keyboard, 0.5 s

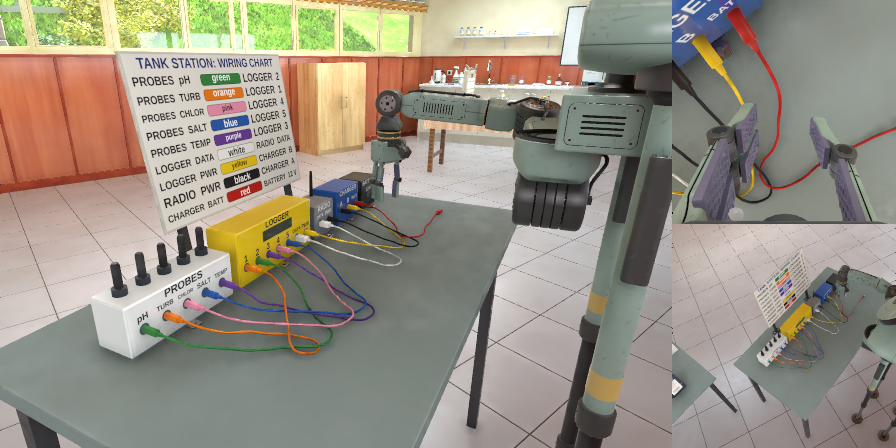R 142 347 1228, 0 100 0, 86 0 51, 48. Base. Camera 436, 0 34 94, 100 0 0

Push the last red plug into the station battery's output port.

> d125 f4 w50 e46 z7
